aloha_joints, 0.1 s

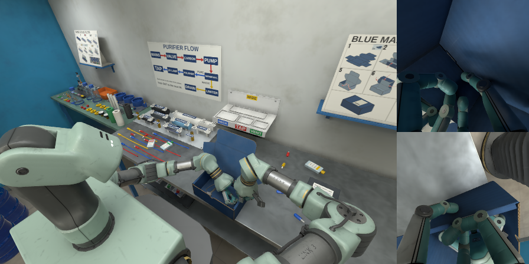R joints 79 32 -93 106 -131 92 107, 479 -103 64, 6 11 -99, -51 86 6, 18, tips 0 -18 140, -17 -13 95, -8 9 146. L joints 46 17 -59 80 -109 71 94, 481 -92 24, -12 -81 -58, 19 55 -81, 13, tips 0 5 150, 17 -9 109, -17 -9 108. Torso joints 395. Base. Camera 22 -254 784, 63 50 -59, 57 -82 -8
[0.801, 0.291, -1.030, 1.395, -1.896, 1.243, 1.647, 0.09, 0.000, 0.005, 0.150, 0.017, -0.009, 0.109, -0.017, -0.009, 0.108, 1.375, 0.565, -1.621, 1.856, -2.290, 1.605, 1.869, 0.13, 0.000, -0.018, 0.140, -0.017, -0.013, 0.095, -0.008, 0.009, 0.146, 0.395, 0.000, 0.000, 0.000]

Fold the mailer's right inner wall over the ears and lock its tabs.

[0.796, 0.289, -1.016, 1.396, -1.879, 1.236, 1.632, 0.14, 0.000, -0.016, 0.136, 0.017, -0.009, 0.109, -0.016, -0.009, 0.108, 1.367, 0.560, -1.626, 1.852, -2.294, 1.600, 1.870, 0.00, 0.000, -0.007, 0.134, -0.016, -0.005, 0.107, 0.004, -0.002, 0.137, 0.395, 0.000, 0.000, 0.000]
